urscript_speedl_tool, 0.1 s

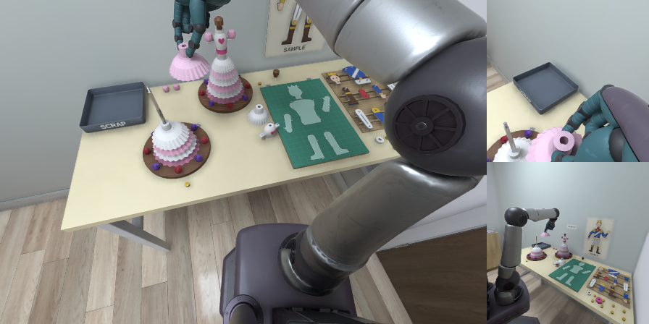R -126 242 437, -35 88 -33, -69 0 72, 10, tips 15 29 124, 15 63 125, 7 45 63, -10 43 56, -22 42 51. Base. Camera 546, 0 86 52, 100 0 0

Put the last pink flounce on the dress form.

speedl(in_tool([0.201, 0.051, 0.085, 0.12, -0.01, -0.17]), a=5)
rq_move(255)
set_thumb([0.000, 0.000, 0.000])
set_index([0.000, 0.000, 0.000])
set_middle([0.000, 0.000, 0.000])
set_ring([0.000, 0.000, 0.000])
set_little([0.000, 0.000, 0.000])
set_base([0.000, 0.000, 0.00])
